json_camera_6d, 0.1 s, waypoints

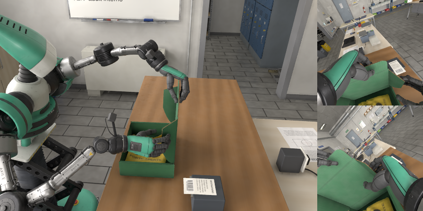R 6 107 966, 60 -22 77, 79 30 -53, 47, tips 14 17 124, 21 79 125, 3 78 125, -13 78 122, -27 80 109. L 76 -22 979, 7 99 12, -99 6 8, 0, tips 15 -39 124, 21 -52 125, 4 -53 125, -12 -52 122, -27 -53 109. Base. Camera 1597, 1 -87 -49
{"right": {"position": [0.006, 0.107, 0.966], "rotation": [0.119, -0.928, -0.354, 0.789, 0.305, -0.533], "gripper": 0.047, "thumb": [0.014, 0.017, 0.124], "index": [0.021, 0.079, 0.125], "middle": [0.003, 0.078, 0.125], "ring": [-0.013, 0.078, 0.122], "little": [-0.027, 0.080, 0.109]}, "left": {"position": [0.076, -0.022, 0.979], "rotation": [-0.075, 0.124, -0.989, -0.995, 0.062, 0.084], "gripper": 0.000, "thumb": [0.015, -0.039, 0.124], "index": [0.021, -0.052, 0.125], "middle": [0.004, -0.053, 0.125], "ring": [-0.012, -0.052, 0.122], "little": [-0.027, -0.053, 0.109]}, "base": [0.000, 0.000, 0.000]}

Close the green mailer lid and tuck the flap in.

{"right": {"position": [0.004, 0.099, 0.978], "rotation": [0.130, -0.919, -0.372, 0.726, 0.343, -0.595], "gripper": 0.046, "thumb": [0.015, 0.018, 0.124], "index": [0.021, 0.076, 0.125], "middle": [0.004, 0.077, 0.125], "ring": [-0.013, 0.078, 0.122], "little": [-0.027, 0.080, 0.109]}, "left": {"position": [0.075, -0.022, 0.978], "rotation": [-0.078, 0.126, -0.989, -0.994, 0.062, 0.087], "gripper": 0.000, "thumb": [0.017, -0.054, 0.119], "index": [0.020, -0.046, 0.122], "middle": [0.004, -0.051, 0.124], "ring": [-0.012, -0.051, 0.121], "little": [-0.026, -0.051, 0.109]}, "base": [0.000, 0.000, 0.000]}
